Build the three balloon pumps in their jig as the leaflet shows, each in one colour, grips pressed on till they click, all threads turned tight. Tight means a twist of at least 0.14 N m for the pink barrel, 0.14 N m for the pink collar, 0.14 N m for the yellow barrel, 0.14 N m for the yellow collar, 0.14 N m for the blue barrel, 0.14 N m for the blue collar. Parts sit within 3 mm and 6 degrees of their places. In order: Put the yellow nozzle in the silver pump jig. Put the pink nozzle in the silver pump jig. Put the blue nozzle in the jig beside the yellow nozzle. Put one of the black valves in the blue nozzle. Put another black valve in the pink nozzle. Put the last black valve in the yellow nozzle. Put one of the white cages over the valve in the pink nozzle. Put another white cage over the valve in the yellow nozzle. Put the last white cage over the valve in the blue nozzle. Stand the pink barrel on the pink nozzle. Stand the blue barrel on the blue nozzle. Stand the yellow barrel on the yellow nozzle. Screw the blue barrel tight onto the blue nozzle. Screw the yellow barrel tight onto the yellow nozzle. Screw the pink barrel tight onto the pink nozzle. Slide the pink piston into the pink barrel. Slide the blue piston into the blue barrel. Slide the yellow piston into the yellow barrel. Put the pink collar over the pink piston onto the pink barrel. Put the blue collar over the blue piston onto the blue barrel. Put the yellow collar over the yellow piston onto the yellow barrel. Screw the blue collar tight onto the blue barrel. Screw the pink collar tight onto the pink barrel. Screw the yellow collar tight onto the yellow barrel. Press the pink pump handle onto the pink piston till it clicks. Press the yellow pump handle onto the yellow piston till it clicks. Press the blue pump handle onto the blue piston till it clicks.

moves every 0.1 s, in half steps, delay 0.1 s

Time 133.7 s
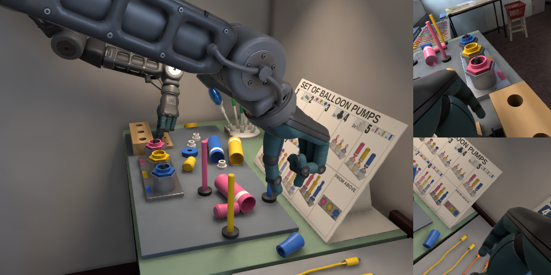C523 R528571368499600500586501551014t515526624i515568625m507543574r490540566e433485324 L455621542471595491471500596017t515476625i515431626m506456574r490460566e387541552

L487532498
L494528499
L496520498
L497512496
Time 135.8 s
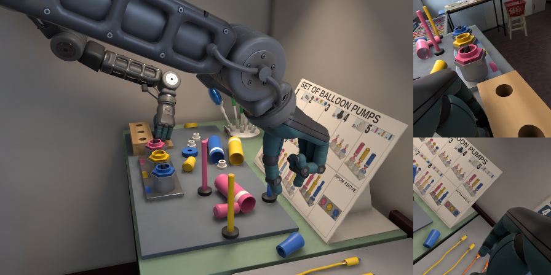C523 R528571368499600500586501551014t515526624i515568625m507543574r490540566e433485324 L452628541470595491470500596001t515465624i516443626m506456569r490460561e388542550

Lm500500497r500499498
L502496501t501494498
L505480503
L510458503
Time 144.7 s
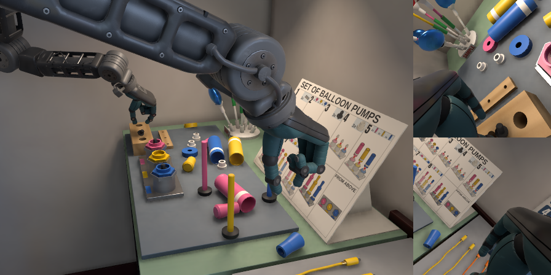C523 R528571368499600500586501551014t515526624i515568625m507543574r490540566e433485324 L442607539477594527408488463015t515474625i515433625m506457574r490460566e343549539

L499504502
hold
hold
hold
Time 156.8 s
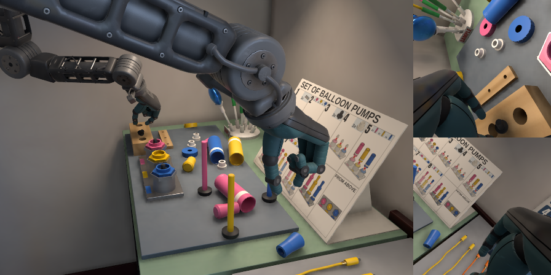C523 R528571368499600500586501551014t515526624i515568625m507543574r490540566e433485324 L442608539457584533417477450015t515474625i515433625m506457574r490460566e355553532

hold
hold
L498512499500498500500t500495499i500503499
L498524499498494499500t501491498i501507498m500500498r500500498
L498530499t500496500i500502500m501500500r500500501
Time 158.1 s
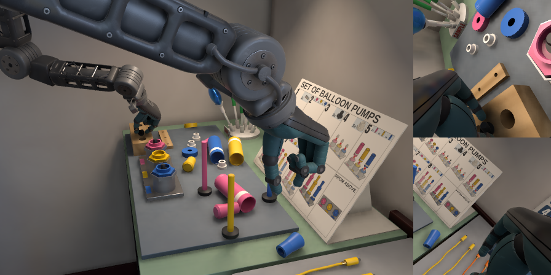C523 R528571368499600500586501551014t515526624i515568625m507543574r490540566e433485324 L442616539457585531418477448012t515472624i515434626m507457574r490460566e355553531

Lt500494500i501506500
hold
Lt500494500i501507500
Lt500495500i501507500
Lt500496500i501506500
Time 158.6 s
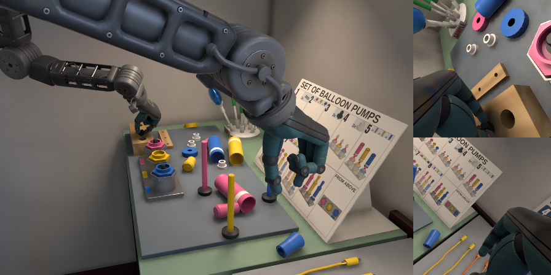C523 R528571368499600500586501551014t515526624i515568625m507543574r490540566e433485324 L442616539457585531418477448003t515467624i516440626m506457574r490460566e355553531

Lt500498499i500503499
Lt501494498i501507497m500500499r500500499
Lt501489496i501511495m500500497r500500497
Lt501488496i502512496
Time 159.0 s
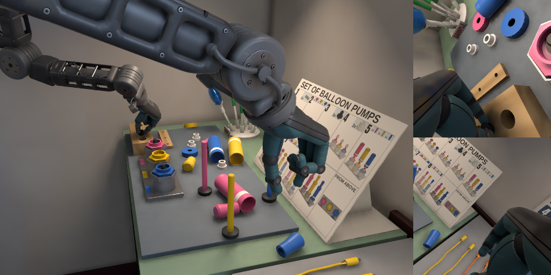C523 R528571368499600500586501551014t515526624i515568625m507543574r490540566e433485324 L442616539457585531418477448001t515466625i516443626m506457574r490460566e355553531

Li502511496m500500497r500500497
Lm500500497r500500497
Lm500500497
Lm500500497r500500497
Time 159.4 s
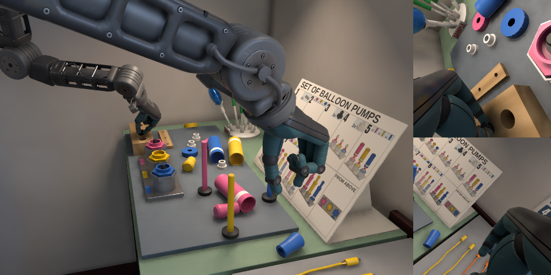C523 R528571368499600500586501551014t515526624i515568625m507543574r490540566e433485324 L442616539457585531418477448000t515465624i516443626m507457570r490460562e355553531

L500498500
L500482500m500500497r500499497
L502462496
L504440487497506496500m500500497r500499498e492496512
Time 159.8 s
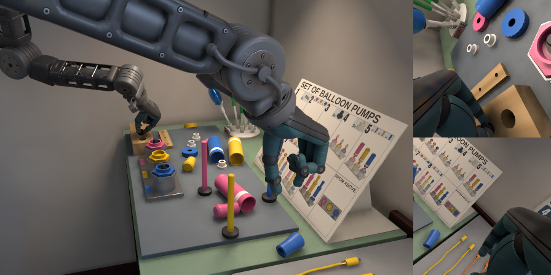C523 R528571368499600500586501551014t515526624i515568625m507543574r490540566e433485324 L442613539457585531418477448000t515465624i516443625m507456566r490459558e355553531

L510430469491512491500e487496514
L520446441482526482500
L529470412474536476500m500499499r500499499
L536488395468544475500
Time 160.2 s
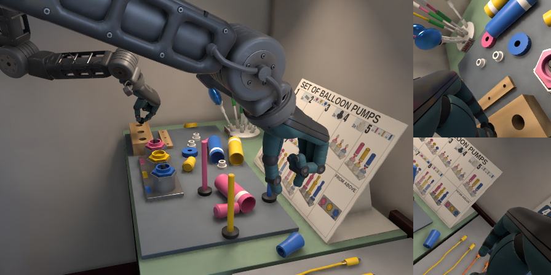C523 R528571368499600500586501551014t515526624i515568625m507543574r490540566e433485324 L445603533465589529412480457000t515465624i516443625m507456564r490458557e353552533

L538494394463546475500
L539496397460546478500
L538496399458546482500
L538498403460544485500
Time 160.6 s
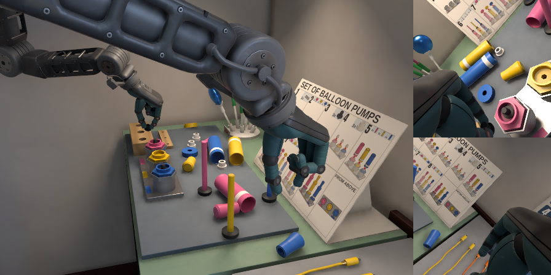C523 R528571368499600500586501551014t515526624i515568625m507543574r490540566e433485324 L453601511488598514401489491001t515465624i516443625m507455563r490457556e350552533

L538498414463540489500
L531504426468532493500
L526508442473526496500
L516522463481516498500
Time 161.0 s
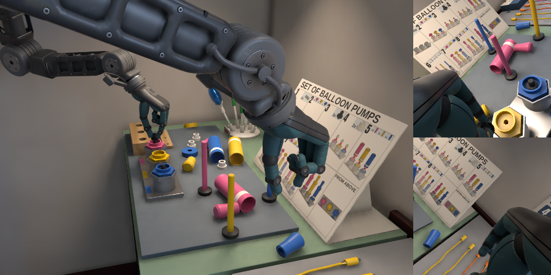C523 R528571368499600500586501551014t515526624i515568625m507543574r490540566e433485324 L460601492496599491402498520001t515465624i516443625m507455563r490457556e356552536

L507530486492508498500
L501524498
L500510500
L500500500498500499500
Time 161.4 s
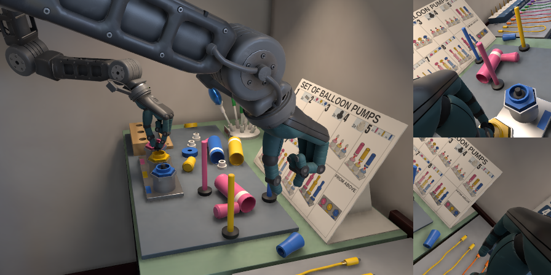C523 R528571368499600500586501551014t515526624i515568625m507543574r490540566e433485324 L462606487496599483404500527001t515465624i516443625m507455563r490457556e359552537

L500500500
hold
hold
L502506501501498503500
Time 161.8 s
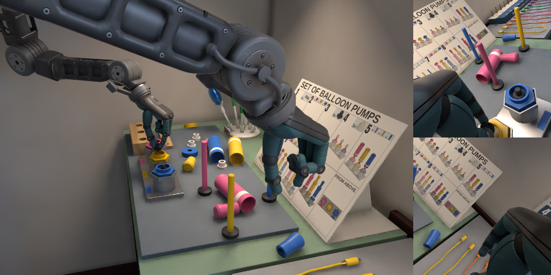C523 R528571368499600500586501551014t515526624i515568625m507543574r490540566e433485324 L462606487496598483404501527001t515465624i516443625m507455563r490457556e359552537

L504512502502498505500
L504516500
L503514499501500503500
L500514500
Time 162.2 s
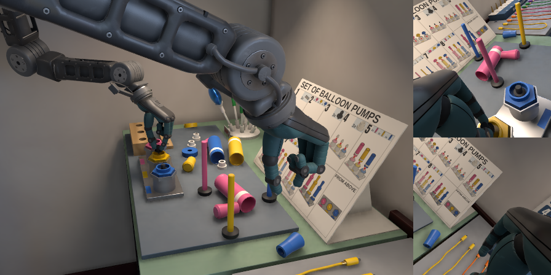C523 R528571368499600500586501551014t515526624i515568625m507543574r490540566e433485324 L463608487494598483404498526001t515465624i516443625m507455563r490457556e360552536

L500510500
hold
hold
hold
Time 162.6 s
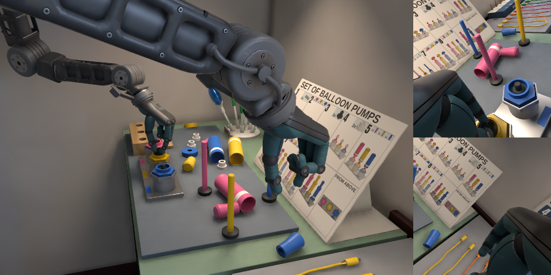C523 R528571368499600500586501551014t515526624i515568625m507543574r490540566e433485324 L463610487493598484404498526001t515465624i516443625m507455563r490457556e360552536

Lt501494498i501505498
Lt500499500i500501500
Lt500502500i500498500
Lt500504500i499496500
Lt500504500
hold
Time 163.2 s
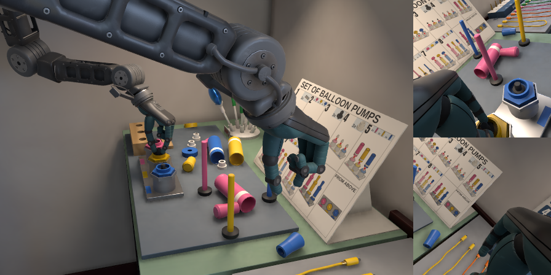C523 R528571368499600500586501551014t515526624i515568625m507543574r490540566e433485324 L463610487493598484404498526005t515468624i516441625m507455563r490457556e360552536

L500502500i500497500
Lt500503500
Li500496500
hold
Li499496501
Li499496501m499501511r500502510
Lt500497500i500502500m499501510
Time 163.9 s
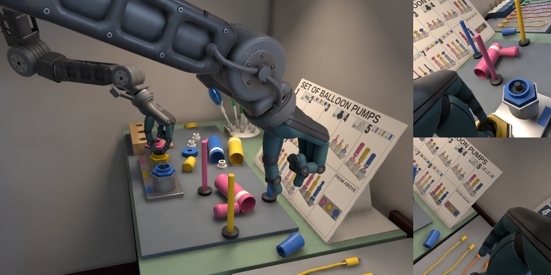C523 R528571368499600500586501551014t515526624i515568625m507543574r490540566e433485324 L463610487493598484404498526007t515469624i516439625m507455563r490457556e360552536

Lt500494499i500504499m500501504r500501506
Lt500499500i500497501m500500504
Lt499516503i501482503m499496523
Lt500531503i502467503m498474546r500500501
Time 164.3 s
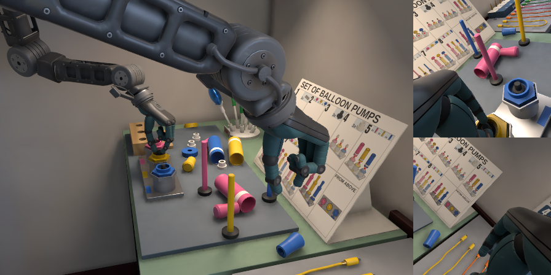C523 R528571368499600500586501551014t515526624i515568625m507543574r490540566e433485324 L463610487493598484404498526003t515467623i516440625m506457574r490459564e360552536

Lt498540500i506458500m499449546
Lt500531497i504478498m500444527r500500502
Lt500518497i505486497m502463508
Lt501508498m502483500
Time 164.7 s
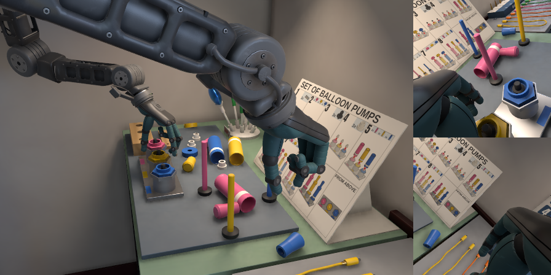C523 R528571368499600500586501551014t515526624i515568625m507543574r490540566e433485324 L463610487493598484404498526083t514504625i521401626m505411625r490460565e360552536

hold
hold
L501476503t500490501i500505501m500506500
L505456512503498499500t500484501i500512501m500512500
